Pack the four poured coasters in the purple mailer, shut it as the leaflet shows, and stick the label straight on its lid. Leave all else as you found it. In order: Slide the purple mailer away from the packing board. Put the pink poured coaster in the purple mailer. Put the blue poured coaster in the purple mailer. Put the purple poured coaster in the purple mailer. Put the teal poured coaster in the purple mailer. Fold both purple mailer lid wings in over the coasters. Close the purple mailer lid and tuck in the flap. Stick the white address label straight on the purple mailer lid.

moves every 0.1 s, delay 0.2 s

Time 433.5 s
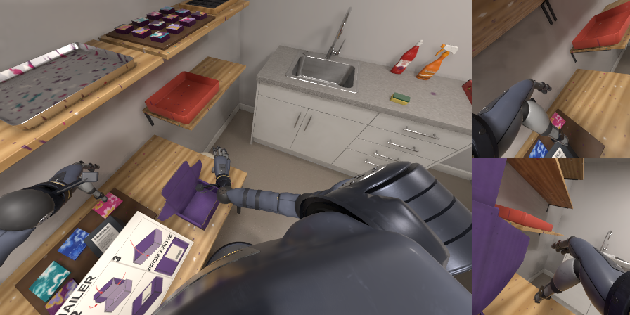C556 R470673363466568565513434574096t515488623i521606624m504606625r487607622l472604602e556632291 L388621308497598520553519418096t515512623i523394624m506394625r490460566l479461560e368585204 E472556

E510500
E534501
E567503
E599504
E621505
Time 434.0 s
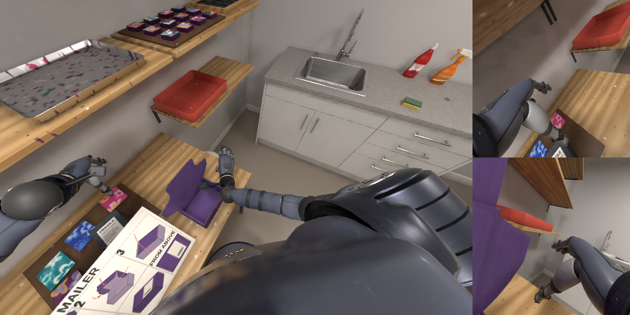C556 R486673365474568569522434572096t515488623i521606624m504606625r487607622l472604602e563632283 L397621321499598520543519412096t515512623i523394624m506394625r490460566l479461560e366585220 E479556

E629506
E621505
E597504
E562503
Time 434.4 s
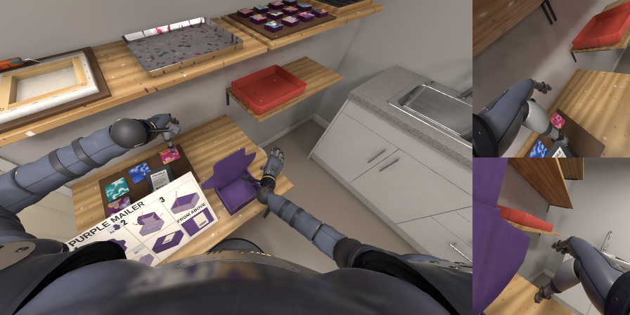C557 R553673353513568572555434551096t515488623i521606624m504606625r487607622l472604602e578632243 L455621360510598518492519402096t515512623i523394624m506394625r490460566l479461560e376584289 E510557

hold
hold
hold
hold
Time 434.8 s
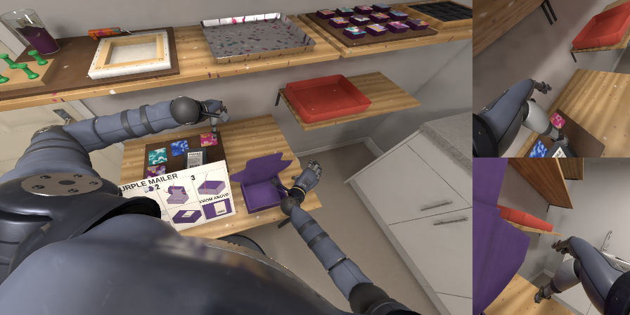C558 R577672339528568568565434538096t515488623i521606624m504606625r487607622l472604602e578632226 L482621366513598515472519406096t515512623i523394624m506394625r490460566l479461560e390584314 E522558

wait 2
R495496492500501504500t500502501i500498501m500497500r500498500l500498501
R490491484499502509500t500510501i500490501m500489500r500489500l500492504
R486488477499503513500t500511501i500489501m500488500r500488500l500492504
R483487473499504515500t500513500i500488500m500488500r500489500
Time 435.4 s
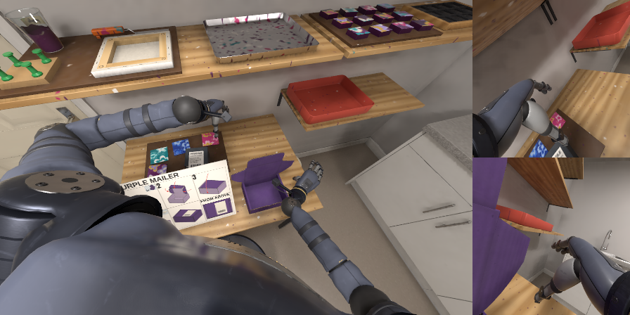C558 R576671336526569568568437538096t515490624i521604625m504604625r488605622l472603603e577632222 L483621366513598515471518406096t515512623i523394624m506394625r490460566l479461560e391584314 E522558

R479489472498504516500t500512500i500489500m500488500r500488500l501494503
R478492475498504517500t500513500i500488500m500488500r500488500l501487503e493501480
R478497479499504517500t500514500i500489500m500488500r500488500l500483502e492501485
R480502484499504517500t500502500i500500499m500499500r500495500l500492501
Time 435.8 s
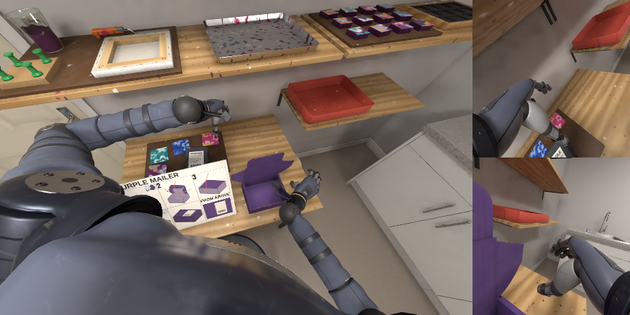C558 R567666325513575565583456535066t515506624i521587626m504587625r488588622l472593608e575633212 L483621366514598515471519406096t515512623i523394624m506394625r490460566l479461560e391584314 E522558

R483507489498505518500t500506500i500498500m500499500r500495500l500496500
R486512493498505517500t500502500i500495500m500495500r500496500l500498500
R488517498498504516500t500503500i500495500m500495500
R491520502499503515500i500499500m500499500
